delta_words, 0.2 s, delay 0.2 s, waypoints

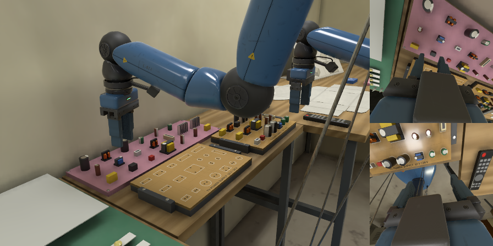R 364 288 951, 0 100 0, 61 0 79, 94. L -168 288 711, -5 100 3, 39 -1 92, 37. Camera 382, -1 34 94, 100 4 0

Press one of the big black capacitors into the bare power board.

R right 1 L left 94 down 25 away 15 ccw 7 tipleft 2
